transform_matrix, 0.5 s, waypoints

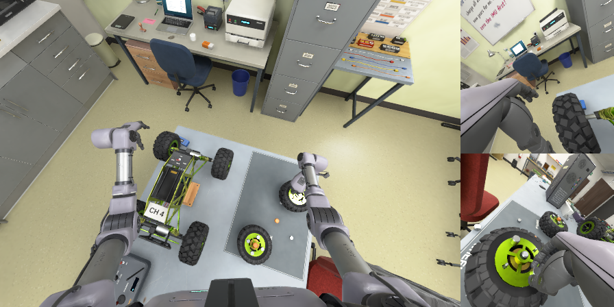R 337 -389 859, 0 0 -100, -81 58 0, 11, tips 15 33 124, 21 58 125, 5 59 125, -11 40 63, -27 38 56. L 593 424 1073, 0 0 -100, -100 0 0, 96, tips 15 12 123, 26 -105 124, 5 -106 125, -16 -106 122, -40 -102 103. Base. Camera 216 -2 1773, 36 -1 -93, -4 -100 0
right matrix: -0.582 -0.813 -0.002 0.337 -0.813 0.582 -0.004 -0.389 0.005 -0.001 -1.000 0.859; gripper: 0.011; thumb: 0.015 0.033 0.124; index: 0.021 0.058 0.125; middle: 0.005 0.059 0.125; ring: -0.011 0.040 0.063; little: -0.027 0.038 0.056
left matrix: 0.000 -1.000 0.000 0.593 -1.000 0.000 0.000 0.424 0.000 0.000 -1.000 1.073; gripper: 0.096; thumb: 0.015 0.012 0.123; index: 0.026 -0.105 0.124; middle: 0.005 -0.106 0.125; ring: -0.016 -0.106 0.122; little: -0.040 -0.102 0.103
base: 0.000 0.000 0.000

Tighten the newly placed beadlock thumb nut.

right matrix: -0.984 0.176 -0.001 0.336 0.176 0.984 -0.002 -0.389 0.000 -0.002 -1.000 0.859; gripper: 0.000; thumb: 0.017 0.048 0.119; index: 0.020 0.050 0.122; middle: 0.005 0.052 0.122; ring: -0.011 0.041 0.057; little: -0.027 0.039 0.053
left matrix: 0.000 -1.000 0.000 0.593 -1.000 0.000 -0.001 0.424 0.001 0.000 -1.000 1.073
